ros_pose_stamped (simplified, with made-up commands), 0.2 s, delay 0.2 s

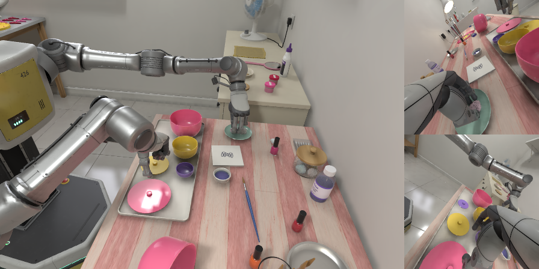R 637 -95 87, 0 0 -100, 2 100 0, 37, tips 13 13 129, 17 85 127, 7 47 80, -11 43 71. L 835 248 26, 0 0 -100, -41 91 0, 20, tips 15 -32 134, 26 -69 135, 7 -68 135, -11 -44 68. Base. Camera 890 -590 608, -17 78 -60, 97 24 3
right_pose: {position: {x: 0.6366, y: -0.0952, z: 0.0866}, orientation: {x: 0.010, y: 1.000, z: -0.001, w: 0.002}}
right_gripper: {position: 0.0371}
right_thumb: {thumb_x: 0.0128, thumb_y: 0.0128, thumb_z: 0.1292}
right_index: {index_x: 0.0165, index_y: 0.0854, index_z: 0.1272}
right_middle: {middle_x: 0.0068, middle_y: 0.0468, middle_z: 0.0798}
right_ring: {ring_x: -0.0111, ring_y: 0.0432, ring_z: 0.0710}
left_pose: {position: {x: 0.8348, y: 0.2483, z: 0.0264}, orientation: {x: 0.210, y: -0.978, z: -0.001, w: 0.000}}
left_gripper: {position: 0.0201}
left_thumb: {thumb_x: 0.0155, thumb_y: -0.0320, thumb_z: 0.1344}
left_index: {index_x: 0.0259, index_y: -0.0689, index_z: 0.1355}
left_middle: {middle_x: 0.0071, middle_y: -0.0678, middle_z: 0.1351}
left_ring: {ring_x: -0.0108, ring_y: -0.0437, ring_z: 0.0682}
base: {forward: 0.0000, left: 0.0000, turn_left: 0.000}

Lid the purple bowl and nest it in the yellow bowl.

right_pose: {position: {x: 0.6170, y: -0.0383, z: 0.0770}, orientation: {x: 0.058, y: 0.998, z: 0.000, w: 0.002}}
right_gripper: {position: 0.0184}
right_thumb: {thumb_x: 0.0154, thumb_y: 0.0266, thumb_z: 0.1221}
right_index: {index_x: 0.0167, index_y: 0.0749, index_z: 0.1234}
right_middle: {middle_x: 0.0065, middle_y: 0.0468, middle_z: 0.0796}
right_ring: {ring_x: -0.0110, ring_y: 0.0432, ring_z: 0.0711}
left_pose: {position: {x: 0.8348, y: 0.2488, z: 0.0272}, orientation: {x: 0.210, y: -0.978, z: -0.001, w: 0.000}}
left_gripper: {position: 0.0373}
left_thumb: {thumb_x: 0.0145, thumb_y: -0.0240, thumb_z: 0.1343}
left_index: {index_x: 0.0259, index_y: -0.0769, index_z: 0.1353}
left_middle: {middle_x: 0.0072, middle_y: -0.0765, middle_z: 0.1350}
left_ring: {ring_x: -0.0108, ring_y: -0.0433, ring_z: 0.0716}
